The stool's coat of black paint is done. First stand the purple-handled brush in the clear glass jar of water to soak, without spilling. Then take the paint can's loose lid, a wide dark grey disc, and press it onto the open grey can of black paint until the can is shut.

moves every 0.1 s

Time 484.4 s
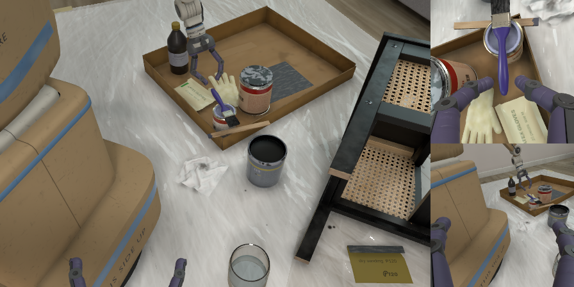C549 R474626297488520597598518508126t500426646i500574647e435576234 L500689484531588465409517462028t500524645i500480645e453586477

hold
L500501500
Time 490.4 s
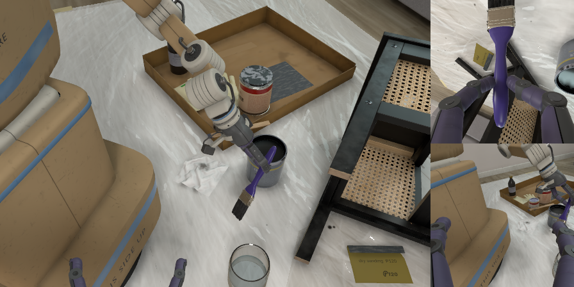C549 R474626297488520597598518509126t500426646i500574647e435576234 L532666373554582483466540585012t500513646i500485646e472611443

L510500454509515493500
L511500455509515493500
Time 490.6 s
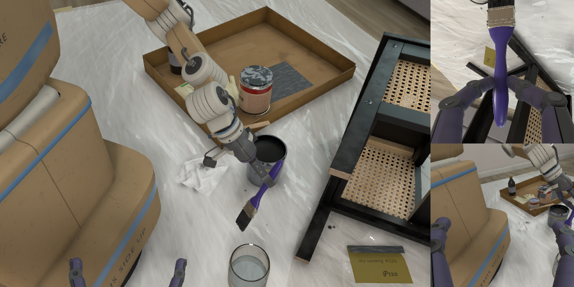C549 R474626297488520597598518509126t500426646i500574647e435576234 L534665363557581483477535591012t500513646i500485646e479610436

L511499455509515493500
L510499456509515493500
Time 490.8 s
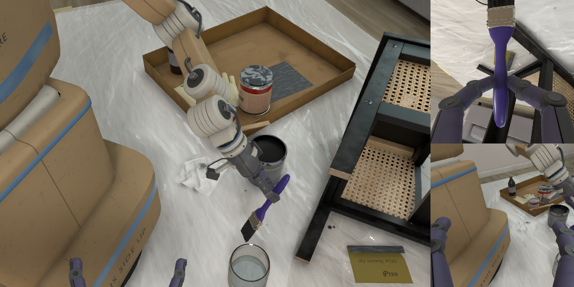C549 R474626297488520597598518509126t500426646i500574647e435576234 L536665354559579482489530595012t500513646i500485646e484608428

L509500460508513494500
L507500468506510495500
